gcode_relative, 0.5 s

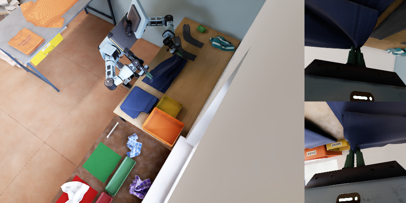R 555 -231 121, 84 -1 -55, 1 100 0, 8. L 683 166 105, 84 0 -54, 0 100 1, 4. Base. Camera 1104 -1000 1725, -23 32 -92, 85 53 -3

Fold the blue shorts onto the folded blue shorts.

T1 G91 G1 X2.9 Y1.5 Z-23.6 A0.0 B0.0 C0.0 S4.0
T2 G91 G1 X12.7 Y1.1 Z-17.2 A0.0 B0.0 C0.0 S5.8
